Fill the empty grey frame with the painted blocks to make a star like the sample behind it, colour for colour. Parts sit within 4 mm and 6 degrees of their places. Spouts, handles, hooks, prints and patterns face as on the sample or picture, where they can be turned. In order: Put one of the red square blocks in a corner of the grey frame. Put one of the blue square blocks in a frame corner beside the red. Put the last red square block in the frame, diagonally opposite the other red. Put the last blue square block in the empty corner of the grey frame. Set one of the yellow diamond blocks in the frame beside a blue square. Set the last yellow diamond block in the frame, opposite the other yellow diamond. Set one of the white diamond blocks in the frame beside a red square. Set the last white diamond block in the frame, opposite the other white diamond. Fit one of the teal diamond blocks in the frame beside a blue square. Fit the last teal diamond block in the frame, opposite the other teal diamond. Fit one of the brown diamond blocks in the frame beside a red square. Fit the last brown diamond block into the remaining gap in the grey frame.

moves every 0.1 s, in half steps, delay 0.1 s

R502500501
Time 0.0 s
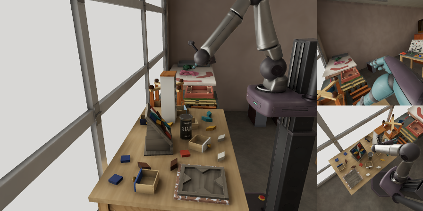C521 R560558579479556580580463547096t515488623i521606624m504606625r487607622l472604602e605474518

Rm500498500
Ri498500500m500481499r500489501l500498501
Ri496500500m500456485r500458494l502476507
Ri495500500m502445462r502437467l506446496
Rm502459456r503450448l507439468
Ri498500500m502483469l505462455
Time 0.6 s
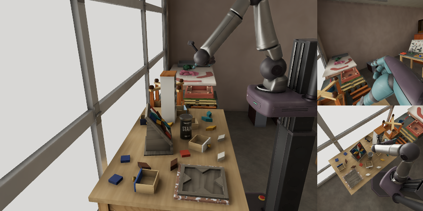C521 R560558579479556580580463547076t515488623i517605624m505552599r488550602l476562605e605474518

Rl501489465
Rm500499494l500500486
Rt500501500i500499500m500500496r500500495l500501494
R502502504499496502500t500512501i500489501
R498508509497490503500t500514501i500488501
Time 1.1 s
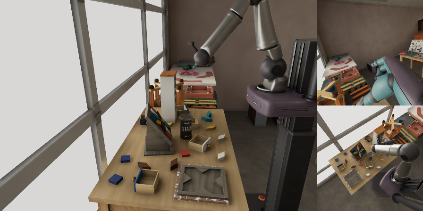C521 R560558579479556580580463547070t515489623i516604624m506544575r490540568l478538561e605474518

R494520519496482505500t500514501i500487501
R488534526495476506500t500506501i500494501m500500499r500501499l500500499
R484552537491468508500t500504500i500496500
R481570541488462508500t500505500i500496500
R479580546486458507500t500509500i500492500m500500497r500500498l501501498
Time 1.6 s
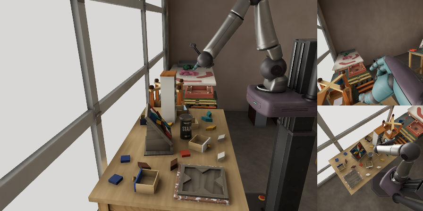C521 R557564583466558574574467559046t515505625i516589626m506544574r490541566l478539559e605474519

R477584546486456507500t500501500i500497500m500499500r500499500l501500500
R475582545485456508500t500497500i500502500m500500501r500500501
R472580545484456507500
R472578545482454506500
R471578543483454504500
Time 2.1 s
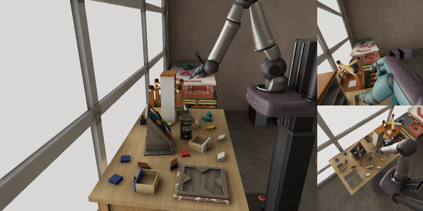C521 R550581592444562555554477581044t515506625i516587626m506544574r490540566l479539559e599477525

R470578545485454503500
R467578545485454503500
R465580547485454503500
R465580547483454501500
R465580547483454501500
